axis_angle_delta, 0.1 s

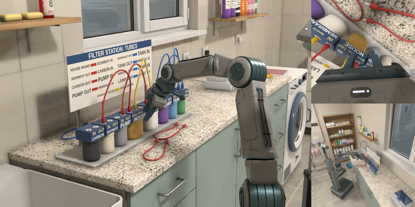R 381 -530 1034, 45 -38 -81, 0 91 -42, 45. Base. Camera 420 1108 1523, -5 -96 -26, -100 5 -2

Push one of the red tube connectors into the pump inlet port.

position: -1.0 -0.1 -1.2; rotation: -0.35 0.75 0.57 16.7
base: 0.0 0.0 0.0
